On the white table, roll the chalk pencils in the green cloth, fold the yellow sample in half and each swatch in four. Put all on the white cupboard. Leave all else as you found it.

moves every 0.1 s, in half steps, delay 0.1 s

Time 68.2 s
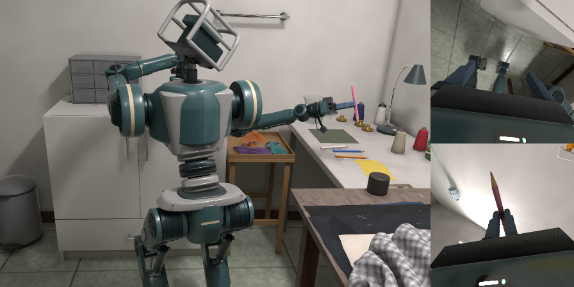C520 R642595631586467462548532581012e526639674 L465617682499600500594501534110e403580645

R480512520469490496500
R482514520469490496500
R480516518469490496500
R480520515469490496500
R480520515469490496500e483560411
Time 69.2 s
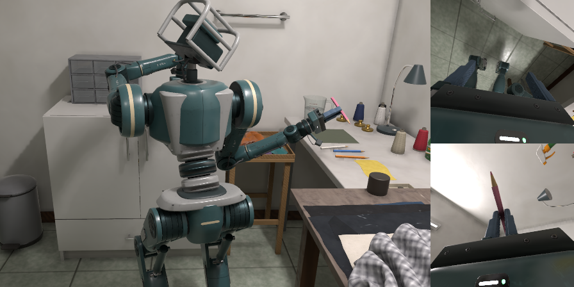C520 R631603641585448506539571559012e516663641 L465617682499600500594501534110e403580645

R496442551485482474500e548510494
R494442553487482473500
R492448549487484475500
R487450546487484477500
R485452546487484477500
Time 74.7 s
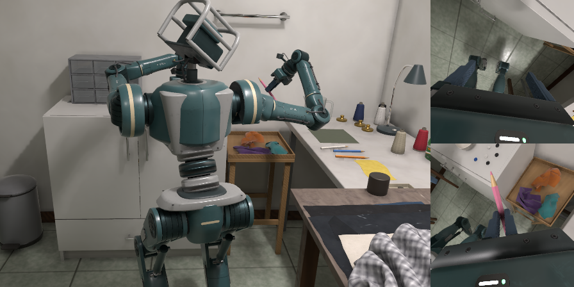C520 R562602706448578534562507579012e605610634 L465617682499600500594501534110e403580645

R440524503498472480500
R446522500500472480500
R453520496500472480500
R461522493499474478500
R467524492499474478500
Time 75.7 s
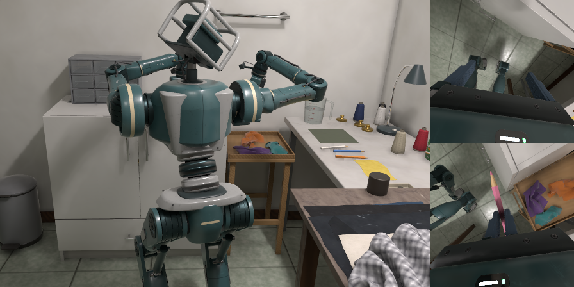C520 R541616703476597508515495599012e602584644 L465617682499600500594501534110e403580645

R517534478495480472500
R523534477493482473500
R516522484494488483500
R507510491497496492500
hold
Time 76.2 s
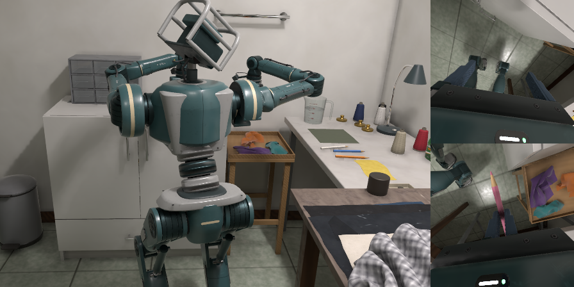C520 R545624698499600500498500600012e600581647 L465617682499600500594501534110e403580645

hold
hold
B500500498
B501500494
B503500487
B504500480
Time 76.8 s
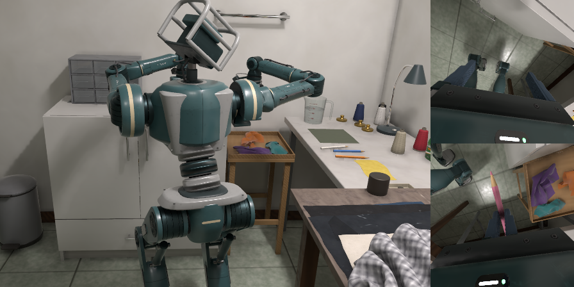C520 R546625697500600500498500600012e601581646 L466617683500600500594501533110e403580646

B505500473
R502500500 B506500467
B508500460
B509499454
B510499449
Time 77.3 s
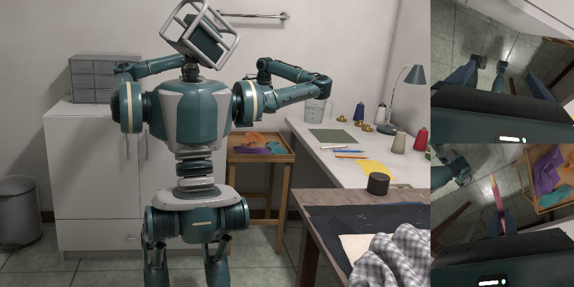C520 R558625692500600500510500600012e607581636 L476617687499600500597501523110e410580658

B511499444
B511500438
B512500434
B513499430
B514499426
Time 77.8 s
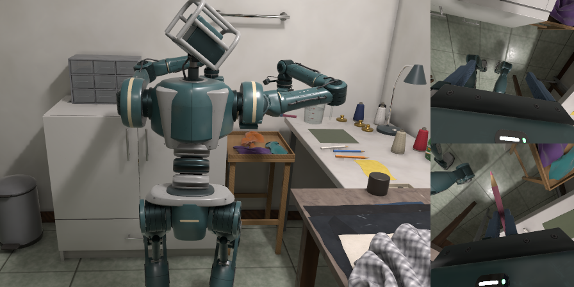C520 R580625679500600500531500595012e615581613 L499617692499600500600501500110e428580678

B515499423
B515499421
B515499419
B516499418
B516499417
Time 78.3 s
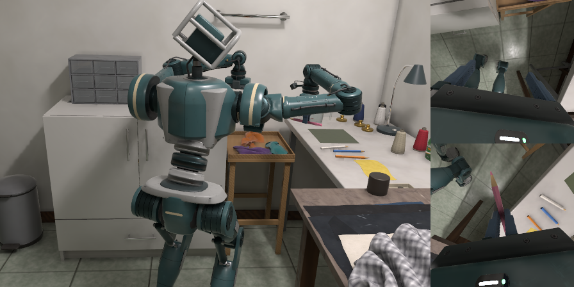C520 R603625654500600500558500581012e617581581 L530617690499600500596501471110e458580698

B516498417
R500500500 B516498417
B515499418
B515499420
B515499422
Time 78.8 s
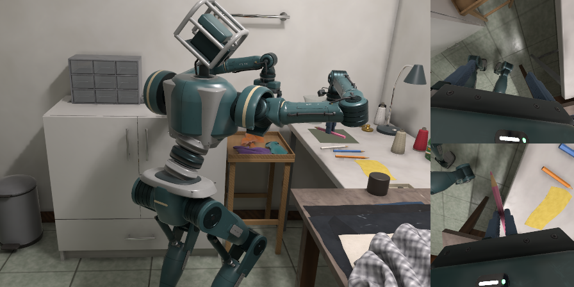C520 R619625621500600500581500559012e609581547 L561617679499600500582501442110e495580708

B514499424
B513499428
B513499432
B513499435
B512500440
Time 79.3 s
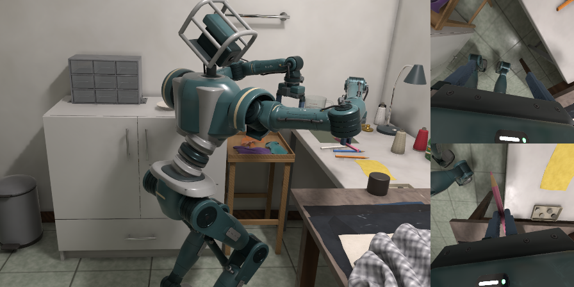C520 R623625589500600500594500534012e593581520 L584617660500600501562501422110e529580707

B510500445
B509500451
B508499457
B507499463
B506500468
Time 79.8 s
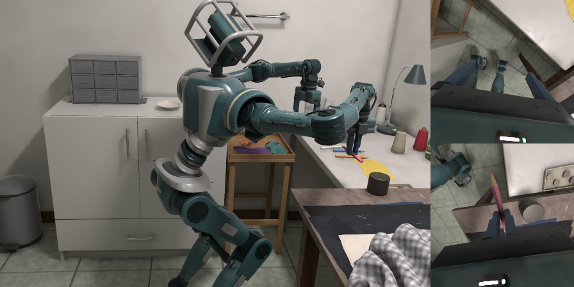C520 R621625566500600500599500514012e578581505 L597617644500600501545501411110e553580701

B505500475
B503500482
B502500489
hold
hold
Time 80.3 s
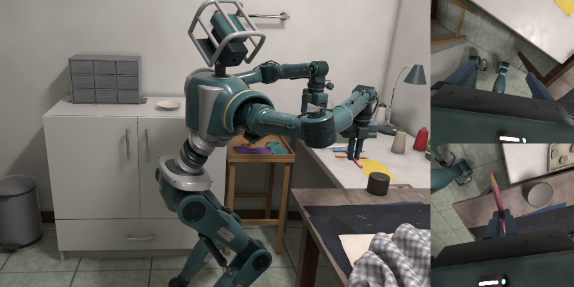C520 R619625556500600500600500505012e570581499 L601617636500600501537501407110e562580697

hold
hold
hold
B506501500
B516503500
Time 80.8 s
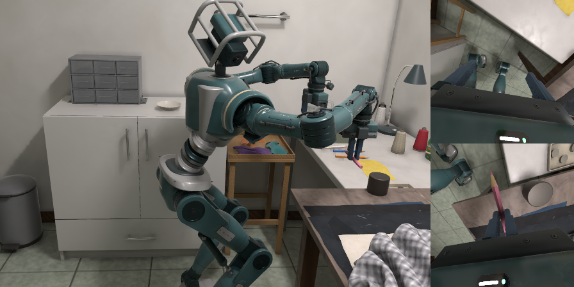C520 R619625556500600500600500505012e570581499 L601617636500600501537501407110e562580697

B528505500
B539506500
B548507500
B555509500
B560510500
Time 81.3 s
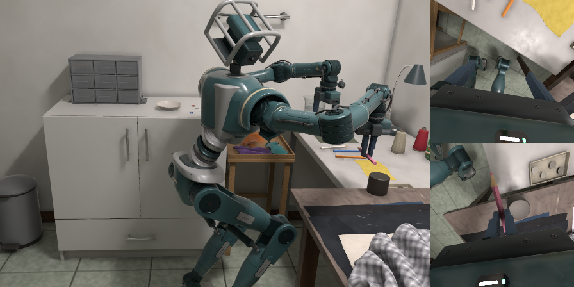C520 R636625566500600500600500505012e585581508 L618617646500600501537501407110e577580705

B563510501
B564510501
B563510500
B559510500
B554509500
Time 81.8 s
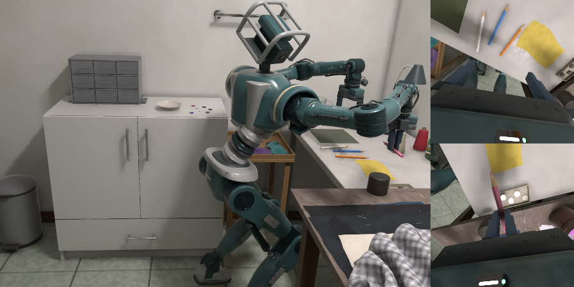C520 R666625584500600500600500506012e615581526 L649617664500600500537501407110e607580723

B547507500
B538506500
B528505500
B517503500
hold
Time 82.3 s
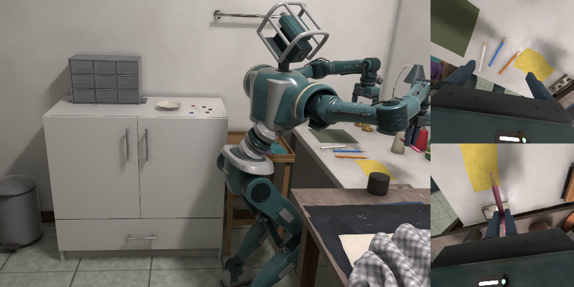C520 R685625596500600500600500506012e636581538 L668617675500600500537500407110e628580736

hold
hold
hold
hold
hold
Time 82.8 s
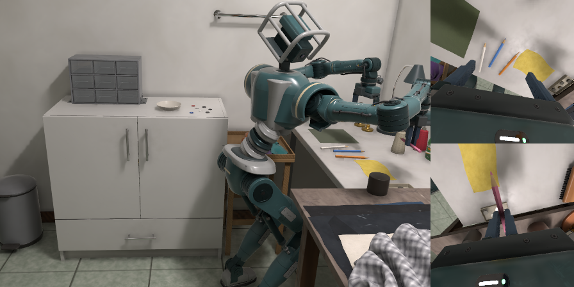C520 R685625596500600500600500506012e637581539 L668617675500600501537501407110e629580736

L500500500500500500491
L498506502500502500500
L495512505500502500483e495496511
L487522508500502500500e494500517
L483530508500504500474
L479540513
L476546515500504500472
